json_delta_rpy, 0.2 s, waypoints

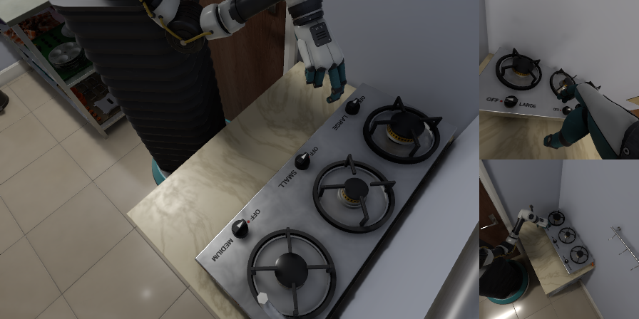R 525 -288 212, 1 2 -100, 55 -84 -1, 80, tips 15 -1 125, 24 94 125, 6 94 125, -10 40 66, -22 39 59. Base. Camera 461 -792 683, -16 51 -84, 98 15 -9

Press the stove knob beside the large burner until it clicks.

{"done": true}
